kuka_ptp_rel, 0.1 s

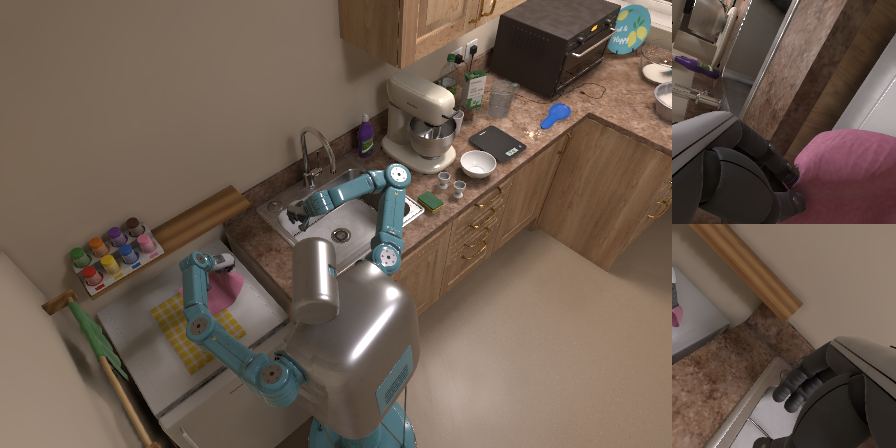R joints 126 66 -93 137 -107 89 -102, 431 -254 1122, 9 -2 -100, 99 -14 9, 36, tips 15 21 124, 21 72 125, 4 73 125. L joints 87 5 -79 44 105 -60 -80, 632 -22 943, 33 -7 -94, 23 97 1, 1, tips 16 -40 124, 21 -57 125, 4 -56 125. Torso joints 293. Base. Camera -425 506 2399, 44 -49 -75, -79 -61 -6

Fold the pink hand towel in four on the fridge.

R: GRIP(36.1)
L: PTP_REL {A1 0.13, A2 1.75, A3 0.17, A4 2.27, A5 -0.47, A6 0.27, A7 0.42}
L: GRIP(0.0)
